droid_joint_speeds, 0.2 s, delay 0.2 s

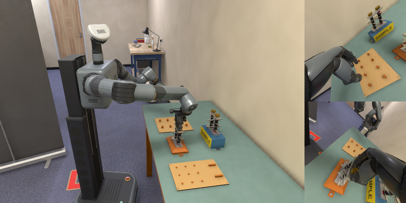R joints 85 67 -90 97 134 -58 -71, 546 -145 158, 0 -1 -100, -19 98 -1, 19, tips 17 27 123, 25 61 124, 6 65 125, -13 41 58. L joints 24 44 -39 144 18 -113 75, 446 137 204, 0 -1 -100, -97 -25 0, 35, tips 17 -21 124, 26 -72 124, 6 -73 124, -13 -40 67. Torso joints 667. Base. Camera 477 -1142 754, -8 91 -40, 100 9 0

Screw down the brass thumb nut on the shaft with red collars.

[0.67, 0.15, -0.95, 0.57, -1.00, 0.96, 1.93, 0.96, 0.000, 0.000, 0.000, 0.000, 0.000, 0.000, 0.000, 0.000, 0.000, 0.000, 0.000, 0.000, 0.01, 0.00, 0.00, 0.01, 0.01, -0.01, 0.00, 0.63, 0.000, 0.000, 0.000, 0.000, 0.000, 0.000, 0.000, 0.000, 0.000, 0.000, 0.000, 0.000, -0.003, 0.000, 0.000, 0.00]
